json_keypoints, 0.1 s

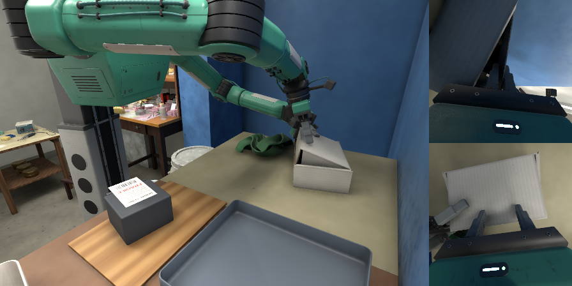R 641 109 133, 32 -1 -95, 0 -100 0, 60. L 667 191 103, 40 -90 -17, 33 -3 94, 9. Base. Camera 577 -650 396, -30 88 -37, 95 30 -3
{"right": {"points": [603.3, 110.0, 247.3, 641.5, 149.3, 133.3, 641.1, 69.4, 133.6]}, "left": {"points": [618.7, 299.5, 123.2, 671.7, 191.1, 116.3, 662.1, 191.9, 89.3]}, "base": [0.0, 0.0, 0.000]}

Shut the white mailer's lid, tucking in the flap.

{"right": {"points": [608.3, 110.9, 241.3, 645.1, 150.4, 126.9, 644.7, 70.5, 127.1]}, "left": {"points": [618.9, 300.1, 121.8, 671.3, 191.6, 114.1, 662.5, 192.4, 89.2]}, "base": [0.0, -0.1, -0.001]}
